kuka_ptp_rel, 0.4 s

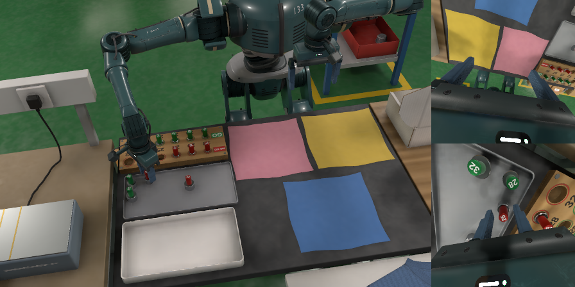R joints 102 78 -117 90 -88 75 -112, 419 -491 44, -1 0 -100, -84 -55 1, 40. L joints 119 17 -91 89 -62 98 -107, 416 23 315, 0 0 -100, 0 -100 0, 110. Torso joints 370. Base. Camera 1358 -334 1097, -70 5 -72, 15 99 -7

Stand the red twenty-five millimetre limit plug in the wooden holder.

R: PTP_REL {A1 -0.03, A2 0.03, A3 -0.01, A4 0.13, A5 -0.05, A6 0.00, A7 0.12}
R: GRIP(31.2)
